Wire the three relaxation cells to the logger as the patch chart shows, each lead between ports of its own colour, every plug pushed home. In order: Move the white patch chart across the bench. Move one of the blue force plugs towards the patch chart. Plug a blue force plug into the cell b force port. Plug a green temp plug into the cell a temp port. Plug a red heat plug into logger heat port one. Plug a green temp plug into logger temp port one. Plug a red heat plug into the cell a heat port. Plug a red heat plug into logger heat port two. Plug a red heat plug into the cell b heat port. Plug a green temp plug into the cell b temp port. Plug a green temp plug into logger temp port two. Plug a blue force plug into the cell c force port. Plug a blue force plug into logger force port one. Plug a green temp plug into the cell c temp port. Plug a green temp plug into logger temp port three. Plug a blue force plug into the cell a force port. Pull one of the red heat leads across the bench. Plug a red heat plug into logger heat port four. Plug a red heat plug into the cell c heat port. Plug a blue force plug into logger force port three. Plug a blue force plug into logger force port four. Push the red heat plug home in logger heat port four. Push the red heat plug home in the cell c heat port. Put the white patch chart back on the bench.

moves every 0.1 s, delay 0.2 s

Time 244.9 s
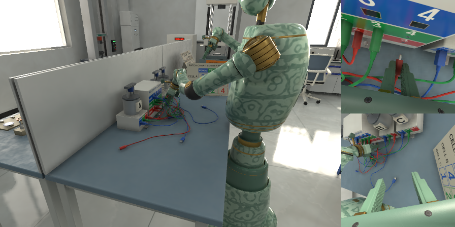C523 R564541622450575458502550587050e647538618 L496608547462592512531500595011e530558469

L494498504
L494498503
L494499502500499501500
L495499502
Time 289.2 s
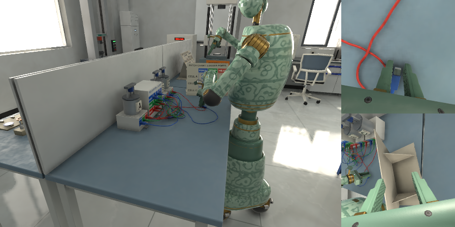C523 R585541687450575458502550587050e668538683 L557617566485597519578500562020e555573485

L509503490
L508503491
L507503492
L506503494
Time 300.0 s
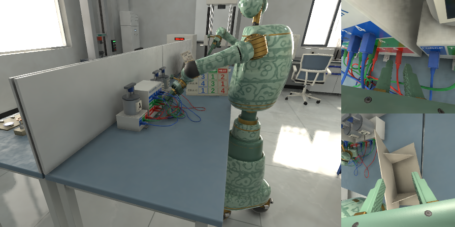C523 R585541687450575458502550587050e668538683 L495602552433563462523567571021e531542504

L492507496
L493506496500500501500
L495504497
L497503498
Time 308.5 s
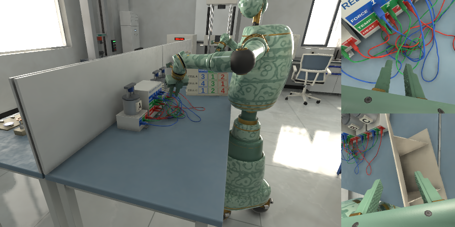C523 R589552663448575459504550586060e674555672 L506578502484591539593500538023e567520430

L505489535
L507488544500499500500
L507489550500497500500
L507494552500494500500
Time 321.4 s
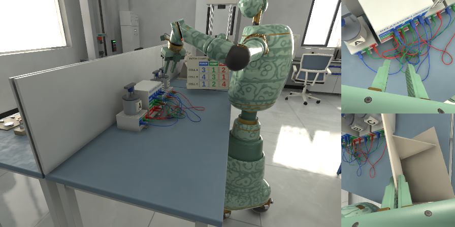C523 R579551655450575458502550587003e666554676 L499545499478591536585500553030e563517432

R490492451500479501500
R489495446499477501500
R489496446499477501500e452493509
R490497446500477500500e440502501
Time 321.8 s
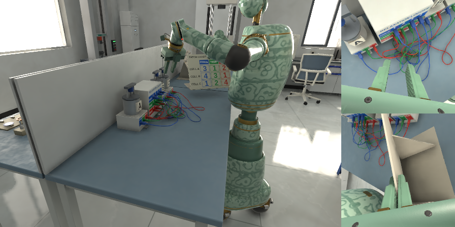C523 R576546637462575446479549584003e655547683 L499545499478591536585500553030e563517432

R490496445500476501500
R489495445499476501500
R490496447499477501500
R491495450499478501500
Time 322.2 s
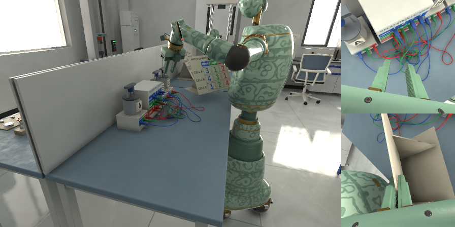C523 R571545614483576437451549572003e631546684 L499545499478591535585500553030e562517433

R491494453499479501500
R492497459499482500500
R494502466499486500500
R497509476499490501500
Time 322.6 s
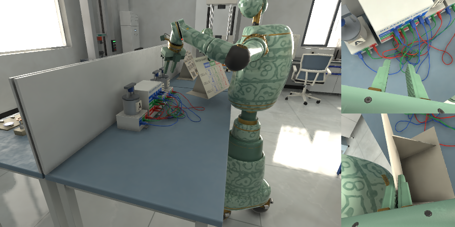C523 R567543593504576435431550553003e604546674 L499545499478591536585500553030e562517433

R498515486499494501500
R499521493
R500525498500499499500
R501525500
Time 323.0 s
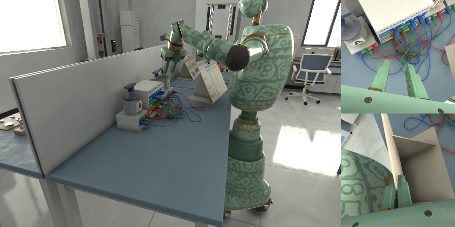C523 R566549584512575435425550543003e595547667 L499545499478591536585500553030e562517433

R501523500
R501519500
R501515500500500500500
R500511500
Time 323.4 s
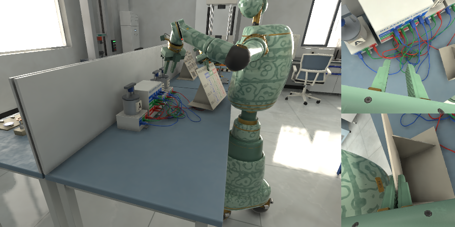C523 R566560584513575435425550543003e600552667 L499545499478591536585500553030e563517433

R500508500
R500504500
R501502500
hold
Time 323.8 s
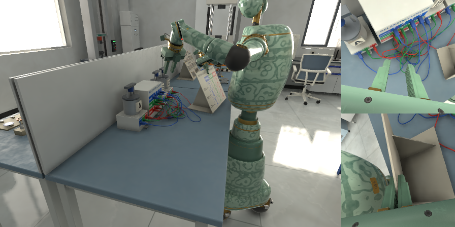C523 R565564584512575435425550543003e602555667 L499545499478591536585500553030e563517433

hold
hold
R500501500
R500502500
R500502500
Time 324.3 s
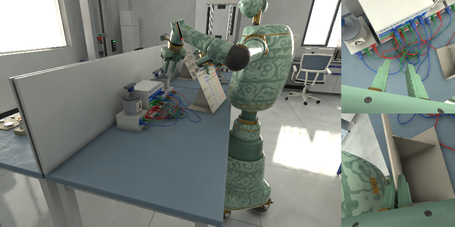C523 R566565584512575435425550543003e603555667 L499545499478591536585500553030e563517433

hold
hold
R500502499501500499540
R500502499501500499540
R500501499500500500540
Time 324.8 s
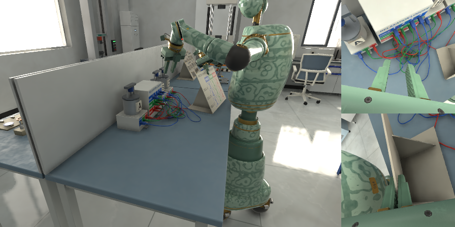C523 R566565584512575435424550543003e603555667 L499545499478591536585500553030e563517433

R500499500500500500512
L501499500500500501500
hold
hold
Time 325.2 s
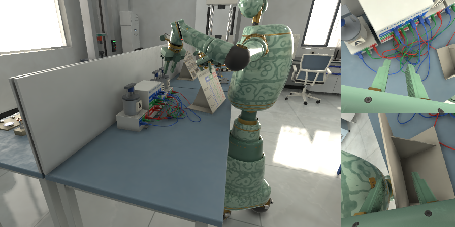C523 R565565584513575435425550543050e603555667 L499545499478591536585500553030e563517432

hold
hold
R501496502
R502492505
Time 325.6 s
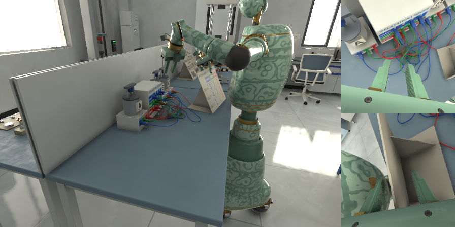C523 R565565584513575435425550543050e603555667 L499545499477591536585500553030e563517432

R504485510
R505479514
R508475520
R510475525e510488514
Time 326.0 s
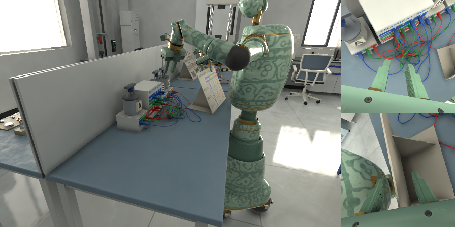C523 R566562586513575435425550543050e603553669 L499545499477591536585500553030e563517432

R514480530
R517485534
R520490538
R522493541
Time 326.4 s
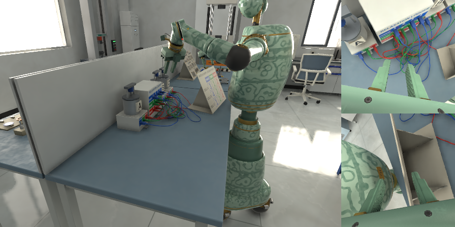C523 R570552597512575435425549543050e608548675 L499545499477591536585500553030e563517432

R523494542500500499500
R523495541
R521496537
R518496532
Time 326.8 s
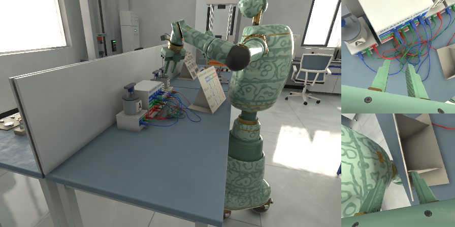C523 R579548614512575435425550543050e625541685 L499545499477591536585500553030e563517432

R513497523
R508498514 L500500500
R504499506
R501500502
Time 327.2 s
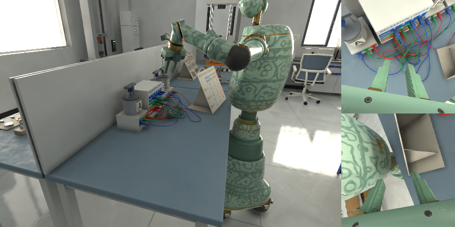C523 R587546628512575435425550543050e642531690 L499545499477591536585500553030e563517432

hold
hold
hold
hold
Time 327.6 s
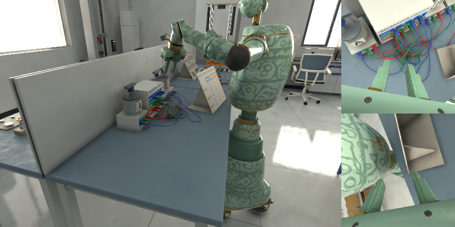C523 R588546629512575435425550543050e644530690 L499545499477591536585500553030e563517432

hold
hold
hold
hold
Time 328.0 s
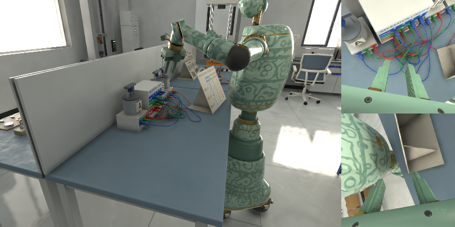C523 R588546629512575435425550543050e643530690 L499545499477591536585500553030e563517432

hold
hold
hold
hold
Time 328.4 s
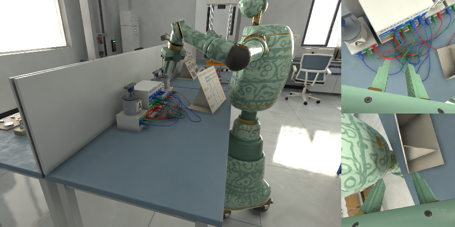C523 R588546629512575435425550543050e643530690 L499545499477591536585500553030e563517432

done
